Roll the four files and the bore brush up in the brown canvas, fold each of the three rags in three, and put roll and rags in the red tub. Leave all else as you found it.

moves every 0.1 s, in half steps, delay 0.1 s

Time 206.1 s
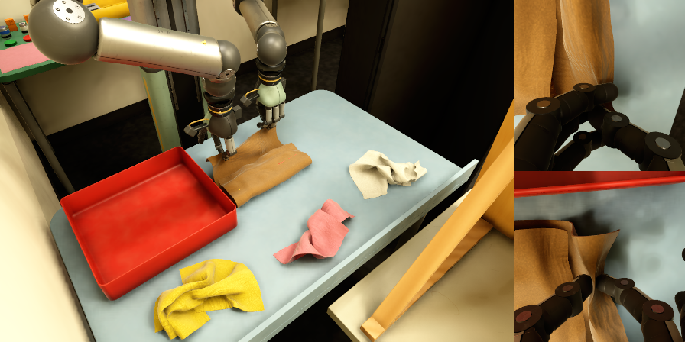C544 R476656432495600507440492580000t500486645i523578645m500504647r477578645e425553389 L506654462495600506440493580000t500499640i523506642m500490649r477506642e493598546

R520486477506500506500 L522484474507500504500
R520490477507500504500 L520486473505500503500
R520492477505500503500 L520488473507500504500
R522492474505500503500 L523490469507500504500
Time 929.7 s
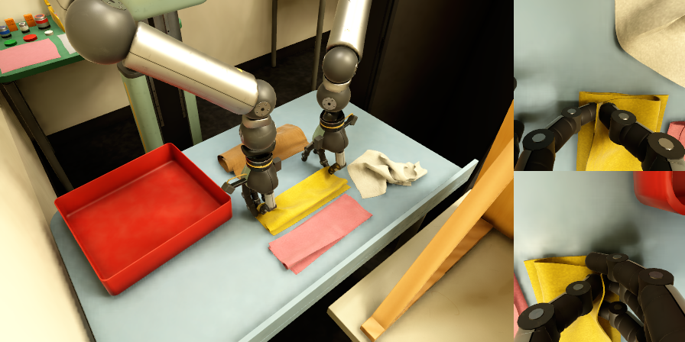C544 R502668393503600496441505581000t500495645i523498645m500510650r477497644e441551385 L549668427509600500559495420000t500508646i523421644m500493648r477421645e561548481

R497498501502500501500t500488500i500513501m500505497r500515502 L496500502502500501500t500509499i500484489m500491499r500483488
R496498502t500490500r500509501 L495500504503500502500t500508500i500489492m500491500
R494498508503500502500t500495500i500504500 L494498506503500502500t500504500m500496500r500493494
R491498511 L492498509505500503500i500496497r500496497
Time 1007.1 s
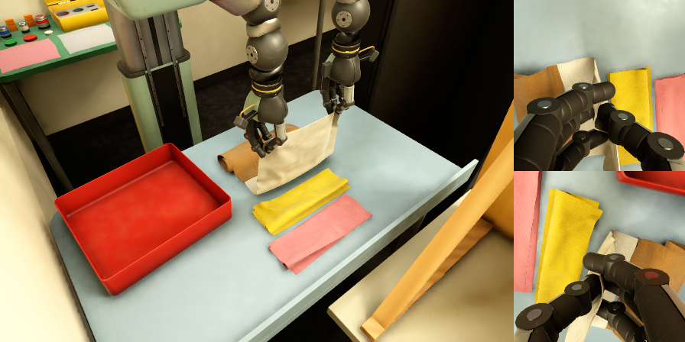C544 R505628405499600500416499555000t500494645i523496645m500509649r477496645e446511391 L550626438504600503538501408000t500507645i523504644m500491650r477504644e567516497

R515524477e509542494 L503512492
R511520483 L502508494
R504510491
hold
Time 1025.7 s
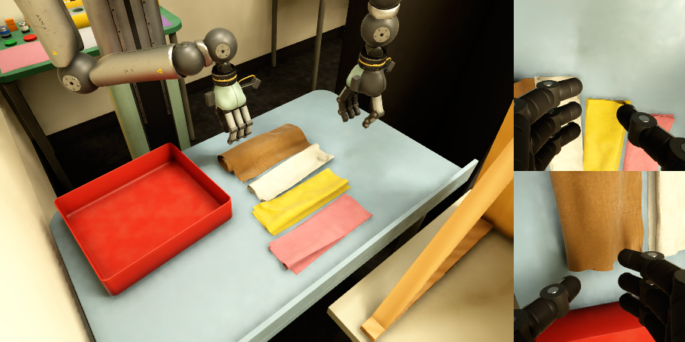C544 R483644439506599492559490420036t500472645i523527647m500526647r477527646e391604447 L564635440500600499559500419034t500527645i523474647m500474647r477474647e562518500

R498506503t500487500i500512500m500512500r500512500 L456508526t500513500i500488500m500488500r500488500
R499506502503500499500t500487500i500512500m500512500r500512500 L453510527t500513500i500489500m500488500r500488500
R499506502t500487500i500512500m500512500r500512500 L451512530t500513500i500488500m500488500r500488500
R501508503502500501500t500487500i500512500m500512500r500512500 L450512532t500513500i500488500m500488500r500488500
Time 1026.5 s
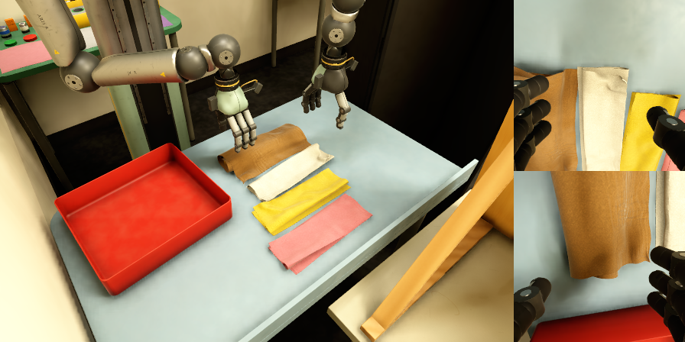C544 R484647440504600494560493420088t500447645i523553647m500553647r477552647e393604448 L546640451500600500559500419087t500553646i523448647m500448647r477448647e563522507

R499508502502500501500 L461512527
R499506502502500501500 L466512523
R499506502502500501500 L470514521
R499508504 L470516521t500501500
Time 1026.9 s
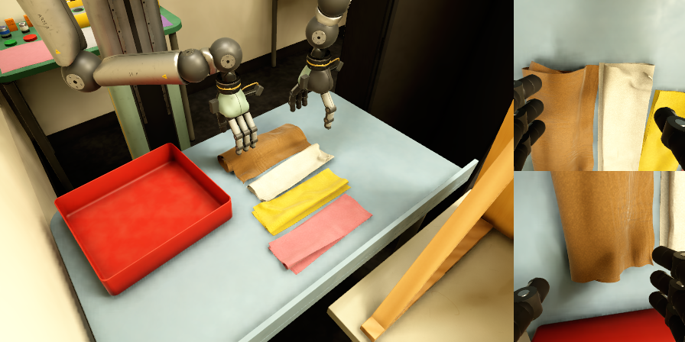C544 R484649440503600496560495420091t500445645i523554647m500554647r477554647e393603449 L537643457500600501559500419100t500560645i523442647m500442647r477442647e563525509

R499510504502500501500 L472516520
R499510502 L472518520e498526513
R500510500503500499500 L472520520
R501510503503500502500 L472522520
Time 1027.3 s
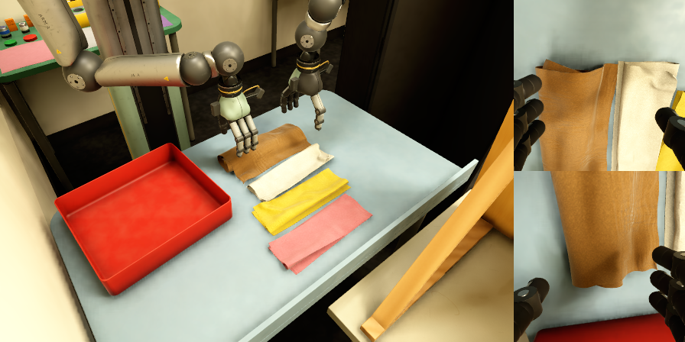C544 R484652441502600497560496420091t500445645i523554647m500554647r477554647e394603449 L532648462500600501559501420101t500561645i523442647m500442647r477442647e562529510

R499510504 L473520518
R499510502502500501500 L475520517
R499510502 L477520513
R499508502502500501500 L480518513
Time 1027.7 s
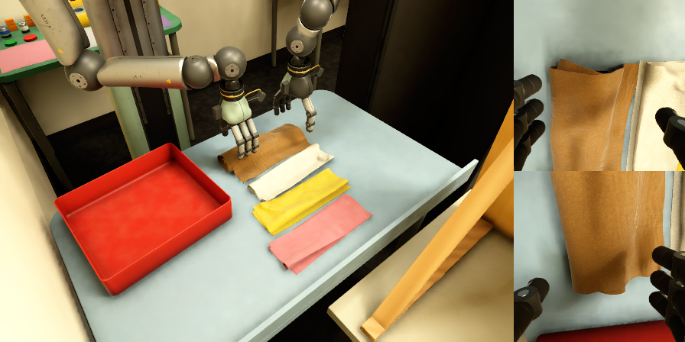C544 R485655441500600499560499420091t500445645i523554647m500554647r477554647e395603450 L526652465500600501559501419101t500561645i523442647m500442647r477442647e562533511

R499506502 L482514512
R499506502 L485512512
L490508508
R498502499503500499500 L492504504
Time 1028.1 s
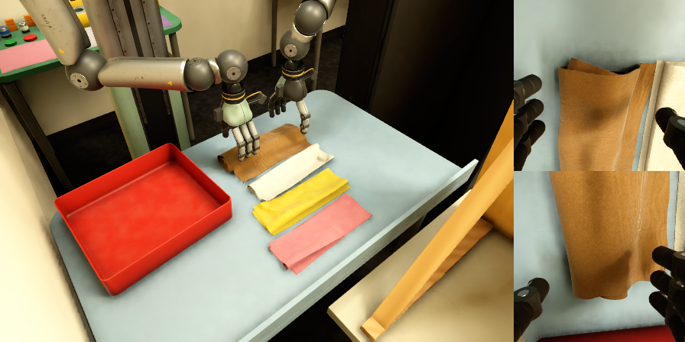C544 R485656442500600499560499420091t500445645i523554647m500554647r477554647e396603450 L523656468500600501559501419101t500561645i523442647m500442647r477442647e561536511

hold
R497500501500500500500
hold
hold
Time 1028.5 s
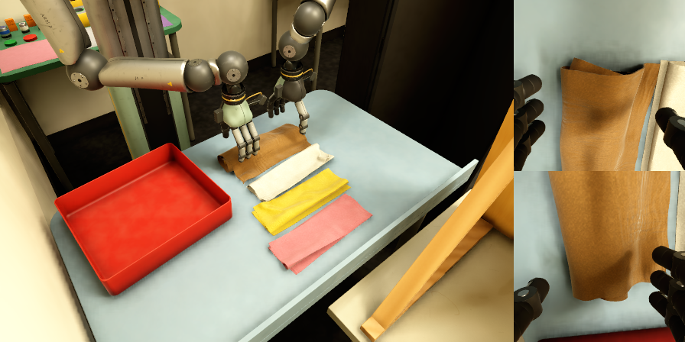C544 R485657441500600500560500420091t500445645i523554647m500554647r477554647e396603450 L523656468500600501559501419101t500561645i523442647m500442647r477442647e561536511

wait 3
R498498499
hold
hold
R497498501
hold
R497506501 L497508501
R499520502 L496522502
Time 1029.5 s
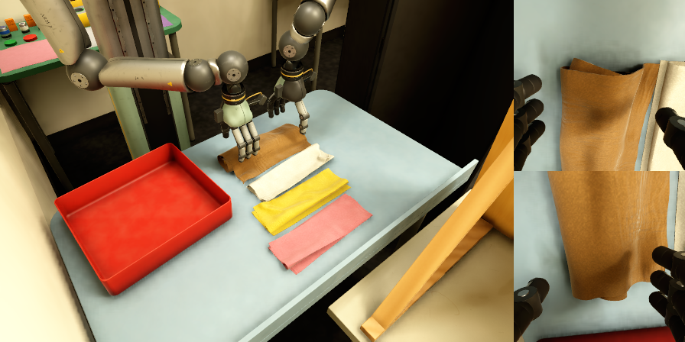C544 R485656441500600500560500420091t500445645i523554647m500554647r477554647e396603450 L523656468500600501559501419101t500561645i523442647m500442647r477442647e561536511

R499532502 L494534501
R499540504 L494542501
R498540503 L496540499
R499532502 L497532501
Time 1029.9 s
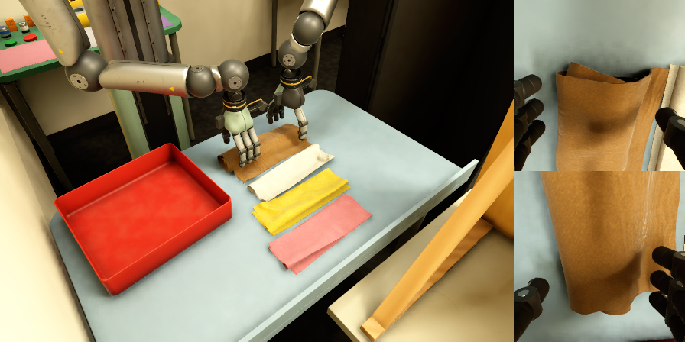C544 R486662442500600500560500420091t500445645i523554647m500554647r477554647e396603448 L523662468500600501559501419101t500561645i523442647m500442647r477442647e560540509

R497522501 L497524501
R497514501 L497516501
R497508501 L497508501
hold
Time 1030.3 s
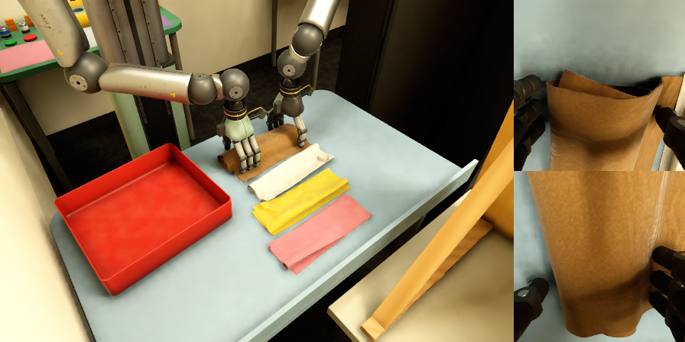C544 R486668442500600500560500420091t500445645i523554647m500554647r477554647e396603446 L522669468500600501559501419101t500561645i523442647m500442647r477442647e558544508

L497500501
hold
hold
Rt500507500i500497500m500497500r500497500 Lt500496500i500502499m500502499r500502499
Rt500508500i500496500m500496500r500495500 Lt500494500i500503499m500504499r500503499
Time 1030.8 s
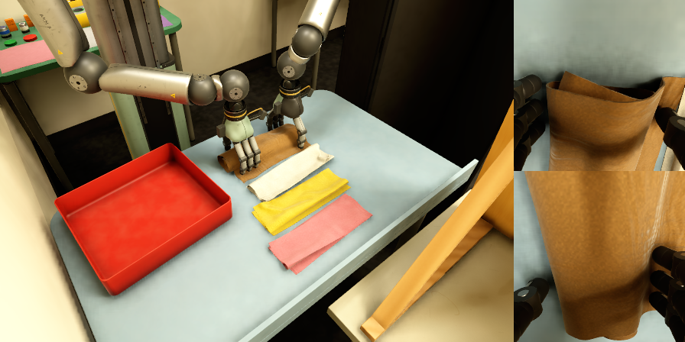C544 R486669442500600500560500420091t500445645i523554647m500554647r477554647e396603446 L522670468500600501559501419101t500561645i523442647m500442647r477442647e558544507

Ri500496500m500496500 Li500504500m500504500r500504500
Rt500502500i500496500m500496500r500495500 Li500505500m500506500r500505500
Ri500496500m500496500r500495500 Lt500498500i500505500m500506500r500505500
Ri500496500m500496500r500495500 Lt500498500i500505500m500505500r500505500
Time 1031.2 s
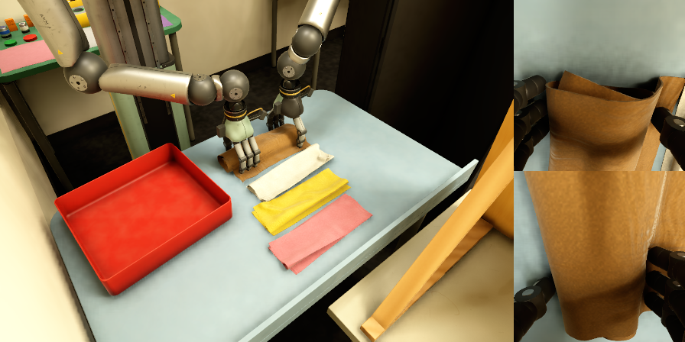C544 R486669442500600500560500420080t500451645i523550647m500549647r477548647e396603446 L522670468500600501559501419090t500556645i523447647m500448646r477447647e558544507

Rt500501500i500495500m500495500r500495500 Lt500497500i500505500m500506500r500505500
Rt500503500i500495500m500495500r500495500 Lt500496500i500505500m500506500r500505500
Ri500495500m500495500r500495500 Lt500496500i500505500m500505500r500505500
Rt500504500i500495500m500495500r500495500 Lt500496500i500505500m500505500r500505500
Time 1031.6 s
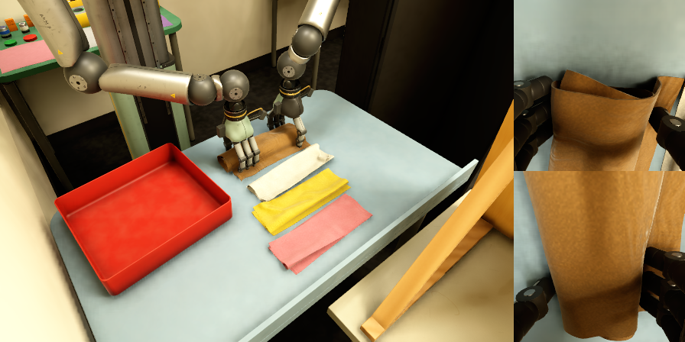C544 R486669442500600500560500420074t500452645i523545647m500544647r477543647e396603446 L522670468500600501559501419081t500553645i523453646m500454646r477452646e558544507

Ri500495500m500495500r500495500 Lt500496500i500505500m500505500r500505500
Rt500503500i500495500m500495500r500495500 L498498499t500495500i500505500m500505500r500505500
Rt500504500i500495500m500495500r500495500 Lt500495500i500505500m500505500r500505500
Rt500505500i500495500m500495500r500495500 Lt500495500i500505500m500505500r500505500
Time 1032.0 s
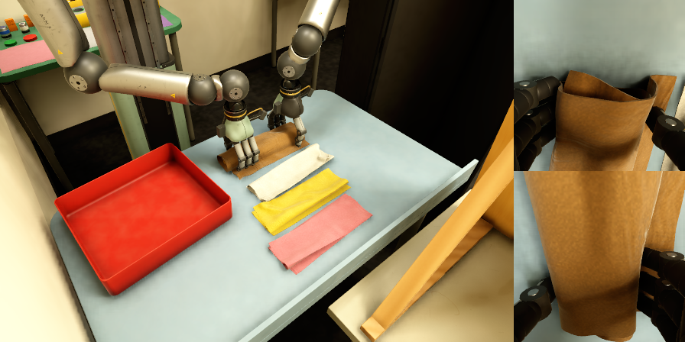C544 R486669442500600500560500420065t500455645i523540647m500538647r477537647e396603446 L522670468500600501559501419074t500549645i523458647m500458646r477456646e558544507

R497500501t500505500i500495500m500495500r500495500 Lt500495500i500505500m500505500r500505500
Rt500505500i500495500m500495500r500495500 Lt500495500i500505500m500505500r500505500
Rt500505500i500495500m500495500r500495500 Lt500494500i500505500m500505500r500505500
Rt500505500i500495500m500494500r500495500 Lt500494500i500505500m500505500r500505500
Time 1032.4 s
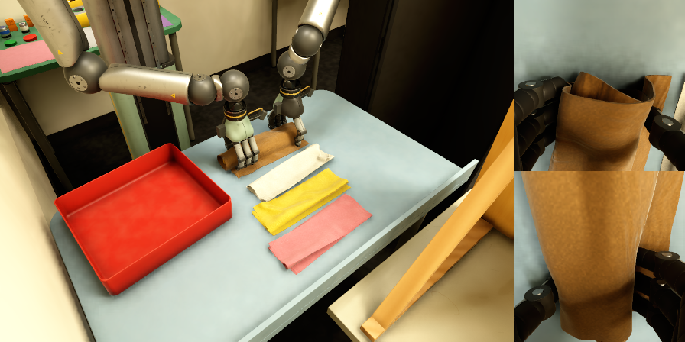C544 R486669442500600500560500420057t500459645i523537647m500534647r477533647e396603446 L522670468500600501559501419068t500547645i523463647m500462647r477459646e558544507

Rt500505500i500495500m500494500r500495500 Li500505500m500505500r500505500
Rt500505500i500495500m500494500r500494500 Lt500495500i500505500m500505500r500505500
Rt500505500i500494500m500494500r500494500 Lt500495500i500505500m500505500r500505500
Rt500505500m500494500r500494500 Lt500495500i500505500m500505500r500505500
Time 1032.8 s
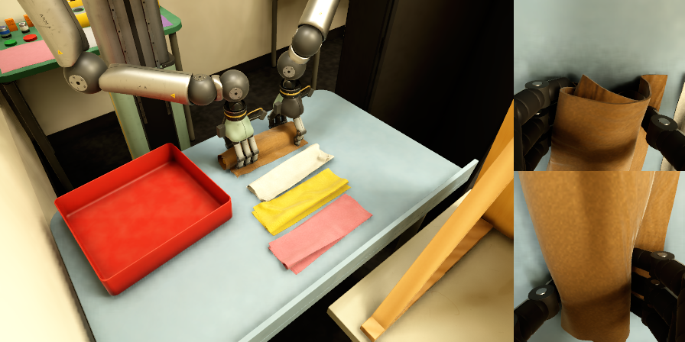C544 R486669442500600500560500420048t500463645i523533647m500529647r477527647e396603446 L522670468500600501559500419059t500543645i523468647m500466647r477464647e558544507

Rt500505500i500494500m500494500r500494500 Lt500495500i500505500m500505500r500505500
Rt500501499m500493499r500494499 Lt500495500i500505500m500505500r500505500
Ri500494499m500493499r500493499 Lt500495500i500505500m500505500r500505500
Ri500494499m500493499r500494499 Lt500499500i500505500m500506500r500505500
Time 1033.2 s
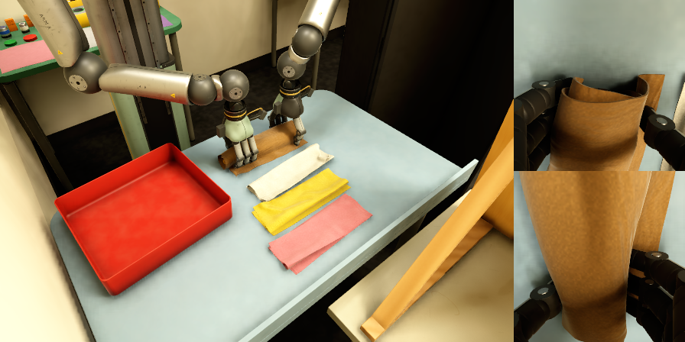C544 R486669442500600500560500420042t500464645i523528647m500524647r477522647e396603446 L522670468500600500559500419054t500542645i523474647m500470647r477467647e558544507

Rt500501500i500494500m500494500r500495500 Li500505500r500506500
Rt500501500m500494500r500495500 Li500506500m500506500
Rt500501500i500495500m500494499r500495500 Lt500499500i500506500m500507500r500506500
Rt500501500i500494500m500493499r500494500 Lt500499500i500506499m500507499r500506499
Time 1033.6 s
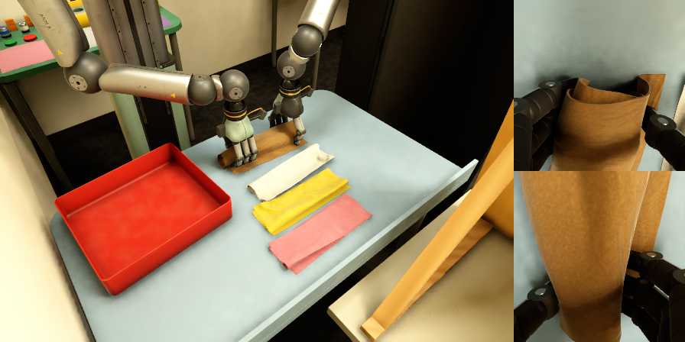C544 R486669442500600500560500420040t500462645i523524647m500520647r477519647e396603446 L522670468500600501559500419052t500543645i523478647m500473647r477470647e558544507

Rt500501500i500494500m500493499r500494500 Lt500499500i500506499m500508499r500507499
Rt500501500i500494500r500493500 Lt500499500i500506500m500508499r500507499
Rt500501500i500493499m500493499r500493499 Lt500499500
Rt500501500i500493499m500493499r500492499 Lt500499500i500506500m500507499r500507499
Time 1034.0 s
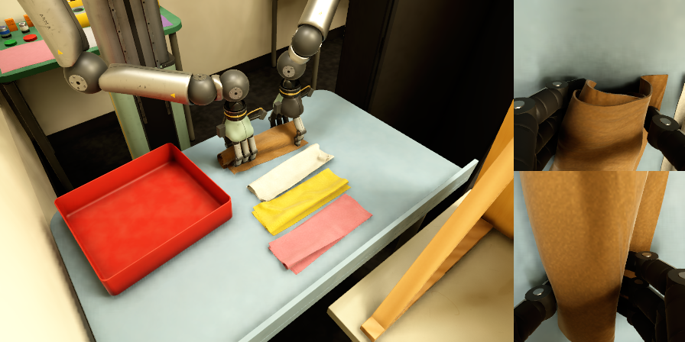C544 R486669442500600500560500420038t500459645i523521647m500515647r477514648e396603446 L522670468500600501559500419051t500546645i523484647m500477648r477474647e558544507

Rt500501500i500493499m500493499r500492499 Lt500499500i500507499m500508499
Rt500500499i500493499m500493499r500492499 Lt500499500i500507499r500506499
Rm500493500r500492499 Lt500499500i500506499m500507499r500506499
Rt500501500i500493500r500492499 Lt500499500i500506500m500507499r500506500
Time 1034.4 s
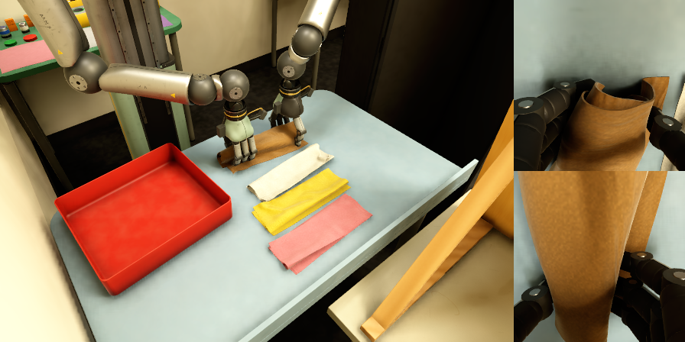C544 R486669442500600500560500420037t500455645i523517647m500510647r477509648e396603446 L522670468500600501559500419049t500548645i523490647m500482647r477477647e558544507

Rt500501500m500493499r500492498 Lt500499500i500505500m500507499r500506500
Rt500501500i500493499m500492498r500496498 Li500505500m500507499r500506499
Rt500501500i500492498 Li500506499m500507499r500508499
Rt500501500i500492499m500496499 Li500506499m500507499
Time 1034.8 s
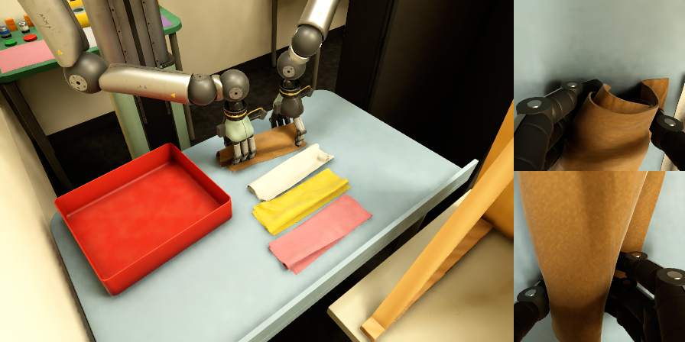C544 R486669442500600500560500420036t500452645i523513648m500506648r477505647e396603446 L522670468500600501559500419046t500550645i523495647m500486648r477479648e558544507

Rt500504500i500496498m500497498r500497499 Lm500507499r500507499
Rt500508501i500495498m500495498r500496499 Li500503500m500507499r500508499
Lm500508499r500508499
Rt500508500 Lm500507499r500508499
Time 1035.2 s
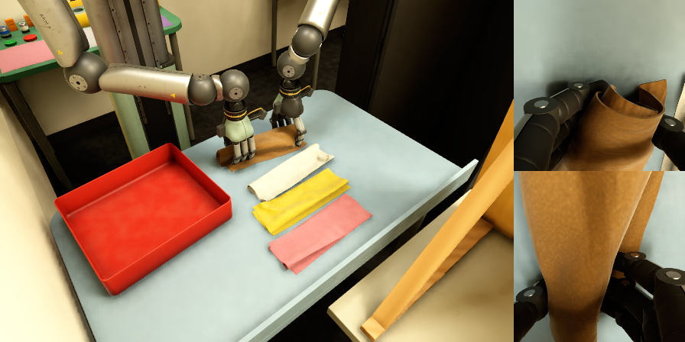C544 R486669442500600500559500420036t500451645i523512647m500505647r477503647e396603446 L522670468500600500559500419041t500550645i523499647m500491647r477484648e558544507

Lm500507499r500508499
Lm500507499r500508499
Ri500495498 Lr500509499
Lr500509499
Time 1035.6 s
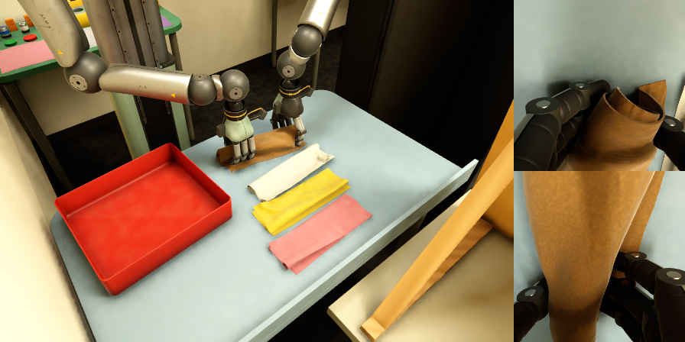C544 R486669442500600500559500419035t500452645i523513648m500505648r477503647e396603446 L522670468500600501559500419036t500549645i523500647m500496648r477488648e558544507

Lr500509498
Lt500496501r500505498
Lt500493500i500503499m500504498r500506497
Lt500492500m500504498r500506497
